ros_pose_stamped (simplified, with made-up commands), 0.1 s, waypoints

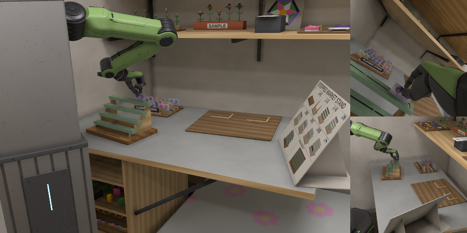R 302 -482 199, 10 -39 -92, 39 -83 39, 0, tips 20 37 125, 21 57 125, 5 34 78, -9 33 67. Base. Camera -1162 57 559, 86 -42 -30, -45 -89 -3
pose: {position: {x: 0.3016, y: -0.4824, z: 0.1988}, orientation: {x: 0.957, y: 0.205, z: 0.009, w: 0.204}}
gripper: {position: 0.0000}
thumb: {thumb_x: 0.0200, thumb_y: 0.0370, thumb_z: 0.1248}
index: {index_x: 0.0205, index_y: 0.0565, index_z: 0.1252}
middle: {middle_x: 0.0054, middle_y: 0.0337, middle_z: 0.0785}
ring: {ring_x: -0.0088, ring_y: 0.0329, ring_z: 0.0669}
base: {forward: 0.0000, left: 0.0000, turn_left: 0.000}

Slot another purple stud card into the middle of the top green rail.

pose: {position: {x: 0.3008, y: -0.4799, z: 0.2150}, orientation: {x: 0.956, y: 0.206, z: 0.009, w: 0.208}}
thumb: {thumb_x: 0.0199, thumb_y: 0.0373, thumb_z: 0.1247}
index: {index_x: 0.0205, index_y: 0.0566, index_z: 0.1252}
middle: {middle_x: 0.0054, middle_y: 0.0334, middle_z: 0.0792}
ring: {ring_x: -0.0088, ring_y: 0.0328, ring_z: 0.0669}
base: {forward: 0.0002, left: 0.0000, turn_left: 0.000}
